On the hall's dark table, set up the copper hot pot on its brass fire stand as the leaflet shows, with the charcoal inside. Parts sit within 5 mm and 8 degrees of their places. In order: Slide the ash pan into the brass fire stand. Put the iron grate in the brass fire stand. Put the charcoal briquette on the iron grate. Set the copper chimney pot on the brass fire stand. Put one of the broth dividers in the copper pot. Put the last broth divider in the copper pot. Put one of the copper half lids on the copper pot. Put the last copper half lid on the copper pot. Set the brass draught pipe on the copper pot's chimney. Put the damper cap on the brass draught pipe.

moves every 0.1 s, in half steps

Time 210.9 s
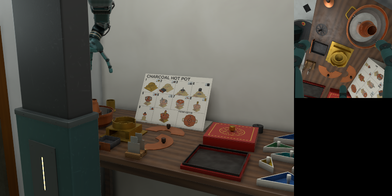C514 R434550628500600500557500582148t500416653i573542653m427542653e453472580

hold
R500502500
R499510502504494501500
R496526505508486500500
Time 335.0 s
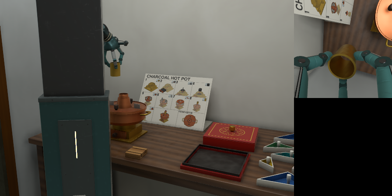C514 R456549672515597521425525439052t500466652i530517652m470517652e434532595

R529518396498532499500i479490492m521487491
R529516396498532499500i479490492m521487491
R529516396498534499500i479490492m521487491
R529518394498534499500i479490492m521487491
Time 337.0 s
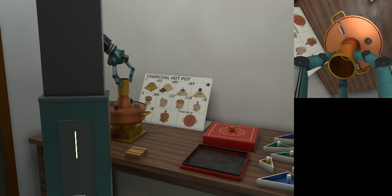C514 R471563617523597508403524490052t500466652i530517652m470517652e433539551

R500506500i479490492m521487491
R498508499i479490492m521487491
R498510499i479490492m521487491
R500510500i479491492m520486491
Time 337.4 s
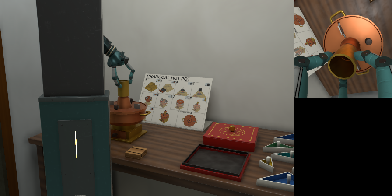C514 R471565617523597508403524490052t500466652i530517652m470517652e433539551

R500510500i479491492m520486491
R500510500i479491492m520486491
R500510500i479491492m520486491
Ri479491492m520486492
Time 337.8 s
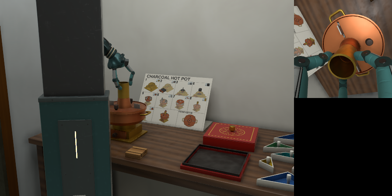C514 R471567617523597508403524490052t500466652i530517652m470517652e432539550

R500502500i479491492m520486492
Ri479491492m520486492
Ri479491492m520486492
Rt500513496i483492494m517489494
Rt500505499i493497498m506496498
Rt500499500i501500500m499500500
Rt500499500
Rt500499500i501501500m499501500
Rt500498500i502501500m498501500
Rt500498500i502501500m498501500
Rt500498500
hold
Rt500499500i501501500
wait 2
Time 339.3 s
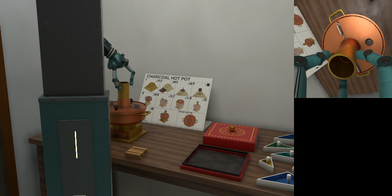C514 R471567617523597508403524490061t500461652i534520652m466520652e432538550

R500478500498500506500t500497500i503502500m497502500
R498454499497500512500t500503500i498499500m502499500
R487444500497498524500t500509500i493496500m507496500
R471448500497494530500t500512500i490494500m510494500
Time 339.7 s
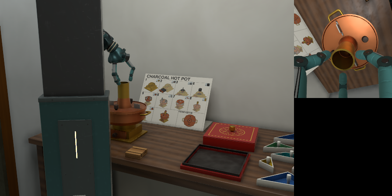C514 R470560617513599507402514489057t500464653i533519652m468519652e433539556

R440470497500490521500t500512500i490494500m510494500
R412494493506486508500t500505500i496498500m504498500
R400512492506484502500t500504500i496498500m504498500
R402528492503484503500t500502499i498499499m503499499
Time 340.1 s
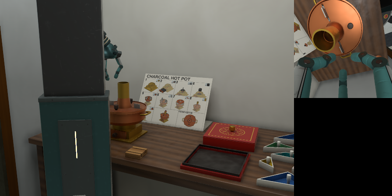C514 R453557616504599510402506480038t500474653i524514652m476514652e434539553

R412546493501484504500t500507498i492495497m509495497
R422562496501486504500t500501500i501500500m500500501
R423568498501488504500t500504499i496498499m504498499
R424568496499488504500t500497501i502501502m498501501
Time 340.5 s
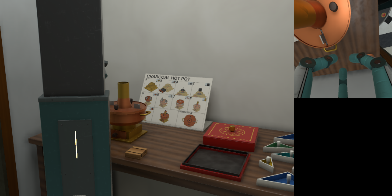C514 R434569615500599510405503469029t500478652i521512651m480512652e439538547

R422568496495486503500
R421568498491486502500m498501501
R421566498487486500500
R421566498488486499500
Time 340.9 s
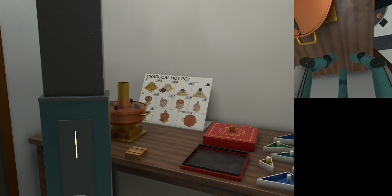C514 R417583614499600504409501460032t500476652i522513652m479512652e439539552

R421566498492488500500
R424566496496488501500
R424564494499486502500
R423564494499486502500
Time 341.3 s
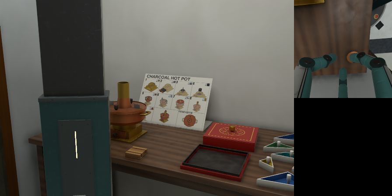C514 R400598613500600500413500451032t500476652i522513652m479512652e434539560

R424564494499488502500
R428560497499488502500
R442548498500490500500
R461532497500494500500
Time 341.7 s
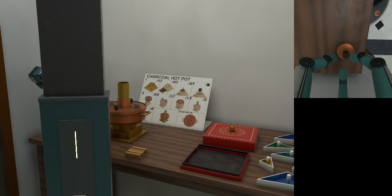C514 R386610612500600500417500444032t500476652i522513652m479512652e423538567

R482516499
hold
hold
hold
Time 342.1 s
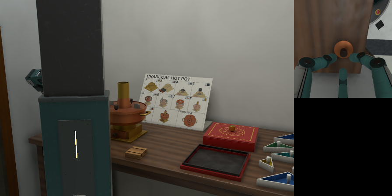C514 R382613612500600500418500442032t500476652i522513652m479512652e421538568

R503516497t500502500i498499500m502499500
R506532493500498500500t500503499i495497498m504498498
R504538495t500502500i498499500m501499500
R501538498t500503499i495497498m504498498
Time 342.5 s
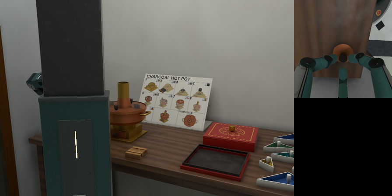C514 R383619611500600500419500442027t500478652i519511652m481511651e421538568

R500532500t500507497i491495496m509495496
R500524500t500501500i499499500m501500500
R500512500t500497501i504502502m496502502
R500504500t500496502i506503503m495503503
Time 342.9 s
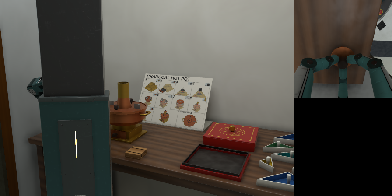C514 R383624611500600500419500442022t500480651i516509651m483510651e419537569

Ri503502502
Rt500501501i498499501m501499501
Rt500505500i495497500m504497500
Rt500505500i494497500m505497500
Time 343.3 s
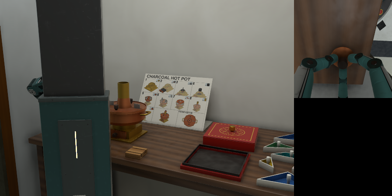C514 R383624611500600500419500442024t500480653i517510653m482510653e419537569

Rt500505500i494497500m505497500
Ri497498500m505497500
Rt500504498i494497497m505497497
Rt500510495i486492492m513493493
Rt500514492i481489487m518490488
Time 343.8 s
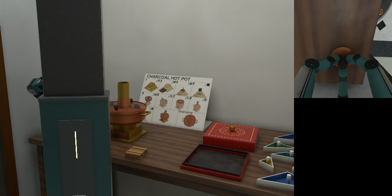C514 R383624611500600500419500442017t500483653i514508653m485509653e419537569

Rt500511494i485491490m515492491
Ri485491491
Rm514492492
hold
hold
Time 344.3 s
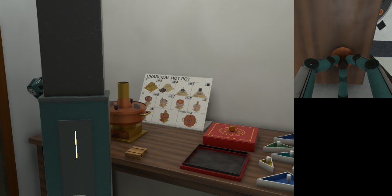C514 R383624611500600500419500442016t500483652i514508652m486508652e419537569

R504478501
R511454505
R535440515500502500500
R558432521500504500500t500511495m515491491
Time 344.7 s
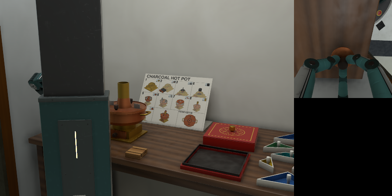C514 R386616613500600500418500442016t500483652i514508652m486508652e424538567

R574428524500506500500t500513494i483490490m517490490
R578426525t500515493i481489488m519489488
R579426523500504500500i480488487m520488487
R577426521501504498500
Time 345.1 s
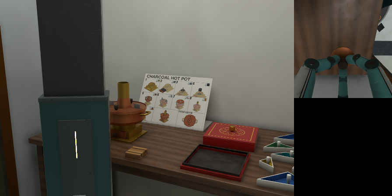C514 R403600618499600500416499445015t500484652i514508652m486508652e434539560

R578426517501504498500
R581426515502506499500
R582426512
R581426509501504498500
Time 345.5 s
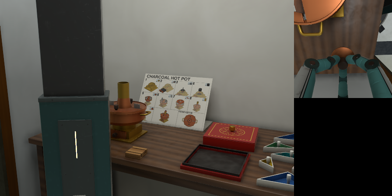C514 R421583621499600501415500448015t500484652i514508652m486508652e437539555

R581426507498504499500
R582426505500504500500
R581426501501504498500
R580426498501504498500
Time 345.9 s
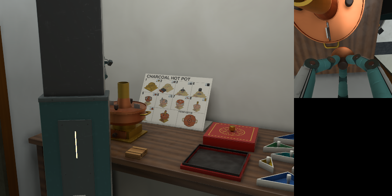C514 R439567622499600500413499451015t500484652i514508652m486508652e435539555

R580428497501506498500
R585434494499506498500
R593458488499504498500
R599486483498504499500
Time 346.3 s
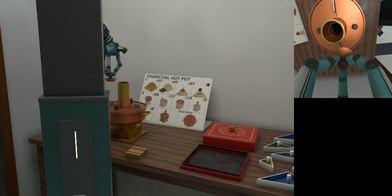C514 R458553620499600500411499454015t500484652i514508652m486508652e434539563

R582500483498504499500
R556504487501504498500
R529502494
hold
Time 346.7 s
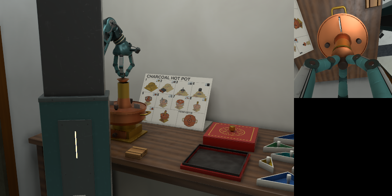C514 R472554617499600500410499457015t500484652i514508652m486508652e436539564

hold
hold
hold
hold
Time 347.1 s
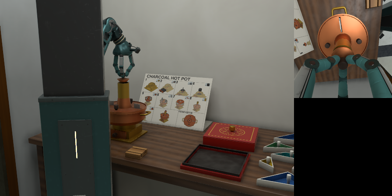C514 R471554617500600500410500457015t500484652i514508652m486508652e436539564

hold
R500502500502500501500
R500506500
R500508500
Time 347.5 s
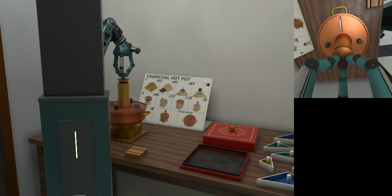C514 R472554617499600501410500457015t500484652i514508652m486508652e435539563

R500508500
R500508500
R500508500
R498508499
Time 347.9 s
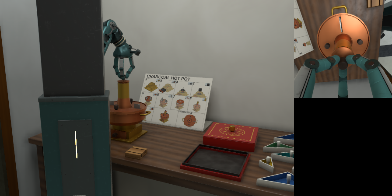C514 R472556617499600501410500457015t500484652i514508652m486508652e435539562

R498508499
R500508500
hold
hold
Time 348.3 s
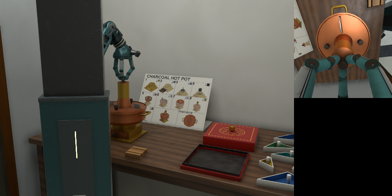C514 R471558617499600501410500457015t500484652i514508652m486508652e434539561

hold
Rt500512494i485491491m515491491
Rt500504498i495497497m505497497
Rt500499500i501500500m499500500
Rt500499500
Rt500498500i501501500m499501500
R500502500t500498500i502501500m498501500
Rt500497500
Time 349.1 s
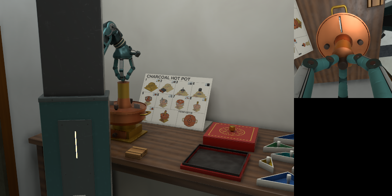C514 R472558617499600501410500457022t500480652i516509653m483510652e434539560

Rt500499500
Ri502501500m499501500
Rt500499500
Rt500499500
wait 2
R500476500t500498500i502501500m498501500
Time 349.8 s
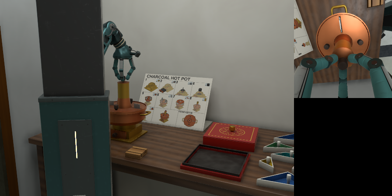C514 R471557617499600501410500457026t500478652i518511653m482511653e434539560

R506452502t500497500i503502500m497502500
R529454507498500499500t500492500i507504500m493504500
R557468511t500488500i511506500m489506500
R577482514t500487500i512507500m488507500
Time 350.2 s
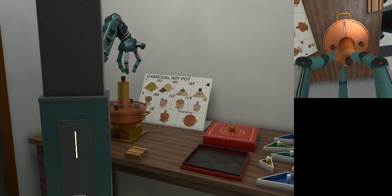C514 R480549619500600500410500457046t500468652i527515653m473515653e440538570

R585492515
R588496513
R585496515
R569496512
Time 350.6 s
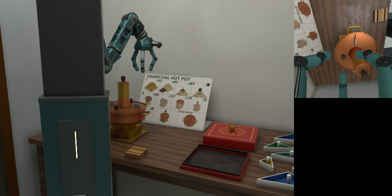C514 R499548622499600500410499457060t500462652i533519653m467519653e450536578

R550496508
R526498505
hold
hold
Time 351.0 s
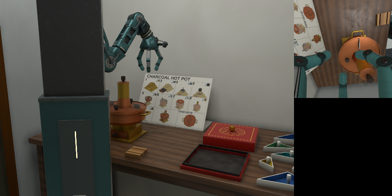C514 R504547623499600500410499457060t500462652i533519653m467519653e454534581

hold
hold
hold
hold
